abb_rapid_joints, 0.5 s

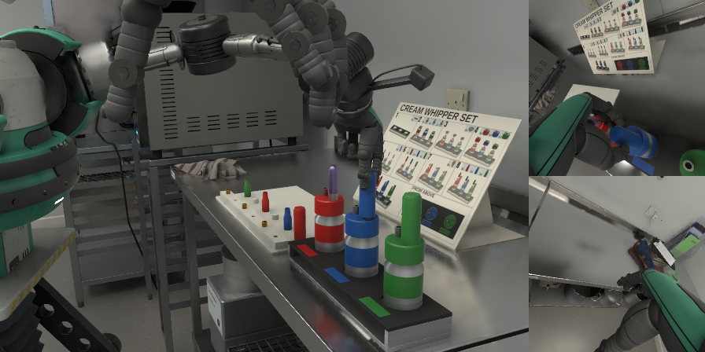R joints 121 96 -74 122 -91 100 -146, 339 -404 397, -1 0 -100, 98 -19 -1, 96, tips 15 -12 123, 21 106 124, 4 106 125, -13 107 122, -28 104 102. L joints 106 17 -104 76 74 -103 121, 560 105 210, 0 0 -100, -42 -91 0, 24, tips 15 -27 124, 24 -65 126, 7 -66 125, -10 -40 66, -21 -39 60. Torso joints 349. Base. Camera 351 -692 426, 5 97 -25, 100 -6 -3
T_ROB_R: MoveAbsJ [121.5,95.9,-74.5,121.6,-90.8,100.1,-146.1], vmax, fine, tool0;
T_ROB_R: g_MoveTo 96.0;
T_ROB_R: Set_thumb [15.0,-12.0,123.1];
T_ROB_R: Set_index [21.1,105.6,124.2];
T_ROB_R: Set_middle [4.0,106.3,125.3];
T_ROB_R: Set_ring [-12.5,106.7,121.6];
T_ROB_R: Set_little [-28.1,104.4,102.2];
T_ROB_L: MoveAbsJ [105.8,16.6,-104.0,76.3,74.0,-103.5,120.7], vmax, fine, tool0;
T_ROB_L: g_MoveTo 24.0;
T_ROB_L: Set_thumb [14.9,-26.5,124.1];
T_ROB_L: Set_index [23.5,-65.4,125.7];
T_ROB_L: Set_middle [6.6,-65.7,125.5];
T_ROB_L: Set_ring [-9.7,-39.9,65.9];
T_ROB_L: Set_little [-21.4,-39.4,59.6];
Set_torso [348.9];
Set_base [0.0,0.0,0.0];

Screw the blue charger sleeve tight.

T_ROB_R: MoveAbsJ [121.5,95.8,-74.5,121.7,-90.8,100.2,-146.0], vmax, fine, tool0;
T_ROB_L: MoveAbsJ [107.7,24.8,-105.2,88.7,68.9,-91.6,105.7], vmax, fine, tool0;
T_ROB_L: g_MoveTo 4.8;
T_ROB_L: Set_thumb [17.0,-44.5,119.5];
T_ROB_L: Set_index [22.8,-53.4,122.8];
T_ROB_L: Set_middle [5.7,-55.4,122.8];
T_ROB_L: Set_ring [-9.7,-39.9,62.9];
T_ROB_L: Set_little [-21.4,-39.4,56.6];
